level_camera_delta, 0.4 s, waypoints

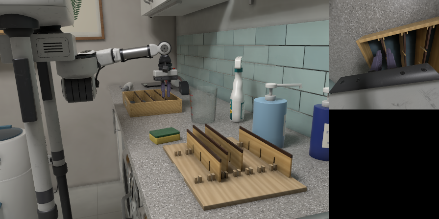R -1 250 1305, 0 100 -1, -97 0 -24, 14. Base. Camera 1248, -1 24 97, 100 3 0

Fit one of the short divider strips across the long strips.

R512462423500500501500 B499500500
